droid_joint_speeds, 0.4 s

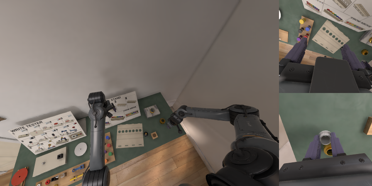R joints 12 66 -59 97 -47 -28 101, 274 -410 896, 0 0 -100, 0 100 0, 29. L joints 34 -13 -21 76 4 -113 21, 561 14 1157, 0 0 -100, 0 -100 0, 94. Torso joints 669. Base. Camera 220 -39 1791, 48 -31 -82, -54 -84 0

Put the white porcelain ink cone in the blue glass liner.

[0.44, -0.31, 0.16, -0.30, -0.58, -0.01, 0.08, 0.78, 0.00, 0.00, 0.00, 0.00, 0.00, 0.00, 0.00, 0.00, 0.000, 0.000, 0.000, 0.000]
